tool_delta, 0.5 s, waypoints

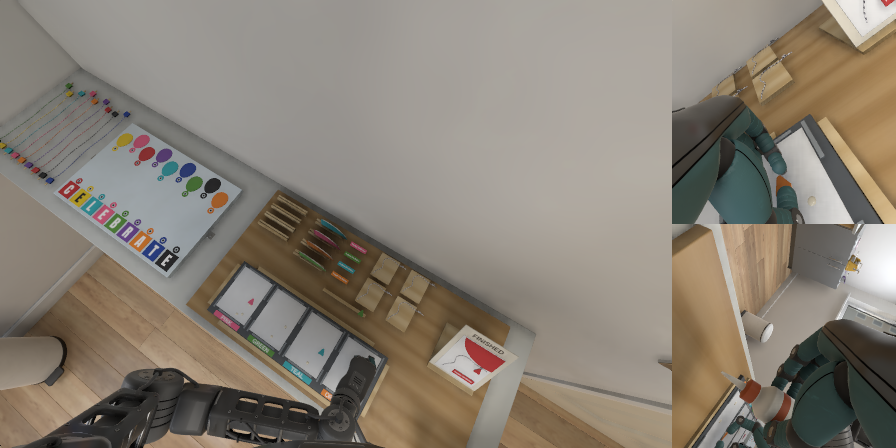R 224 751 -284, -54 33 78, -77 19 -61, 27, tips 15 26 124, 24 67 126, 5 68 125, -11 43 55. L 68 836 -109, 0 100 2, -55 2 -84, 8, tips 17 -28 106, 18 -57 109, 6 -44 68, -10 -42 61. Base. Head 3 69. Camera 873, 0 93 36, 100 0 0

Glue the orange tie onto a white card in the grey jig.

R500500500500500500485t500508499i499497498m500496499r500500500 L513513503499501507497t500499499i501503498m500500500r500500500 B500500500 E499500
